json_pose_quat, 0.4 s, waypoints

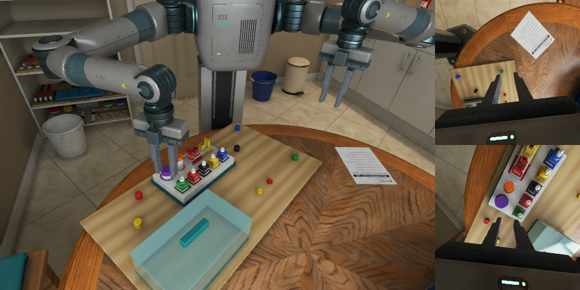R 585 -289 877, 0 0 -100, 48 87 0, 36. L 480 225 1010, 0 0 -100, 77 64 0, 36. Camera 1129 -252 1382, -78 15 -61, 17 99 3
{"right": {"position": [0.585, -0.289, 0.877], "rotation": [0.001, 0.250, 0.968, -0.002], "gripper": 0.036}, "left": {"position": [0.480, 0.225, 1.010], "rotation": [0.001, -0.424, -0.906, 0.000], "gripper": 0.036}}

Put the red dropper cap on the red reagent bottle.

{"right": {"position": [0.581, -0.376, 0.825], "rotation": [-0.002, -0.111, 0.994, 0.001]}, "left": {"position": [0.481, 0.224, 1.010]}}
